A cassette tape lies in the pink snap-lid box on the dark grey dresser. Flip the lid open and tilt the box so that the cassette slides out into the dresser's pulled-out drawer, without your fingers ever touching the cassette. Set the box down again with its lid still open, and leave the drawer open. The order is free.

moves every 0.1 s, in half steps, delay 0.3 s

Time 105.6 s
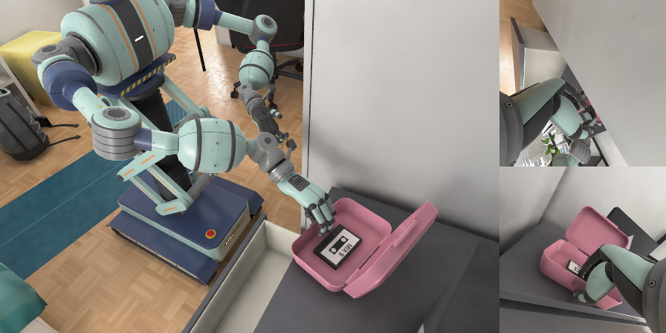C544 R526654361525593472561462431027t515524624i521565625m504567625r487568622e417592383 L508641439535450421481413546044t515483624i521424625m504424625r488423621e497619563

R496498502t500504500i500494500m500495500r500495500
Rt500504500i500494500m500495500r500495500
Rt500504500i500494500m500495500r500495500
Rt500504500m500495500r500495500
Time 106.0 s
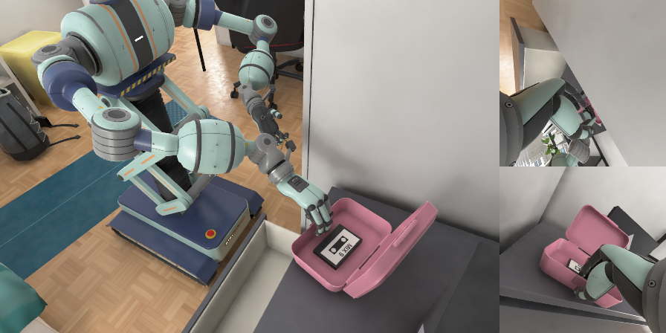C544 R525655361525593472561462431015t515529624i521558626m504560625r487561622e417592383 L508641439535450421481413546044t515483624i521424625m504424625r488423621e497619563

Rt500504500i500497499m500495500r500495500
R495498503t500505500m500496500r500496500
Rt500506498i500495498m500499499r500495500
Rt502520492i499486495m500496497r500494500
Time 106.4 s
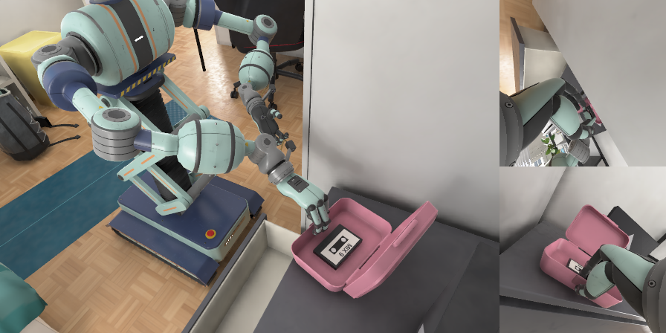C544 R525655361525593472561462431004t515534624i521551626m504554625r487554622e417592383 L508641439535450421481413546044t515483624i521424625m504424625r488423621e497619563

Rt504532483i498479489m501491494r501494497
Rt505536480i496477487m501491494r502492496
Rt505537480i496476487m501491495r502492496
R496490502498500499500t505536481r502493497
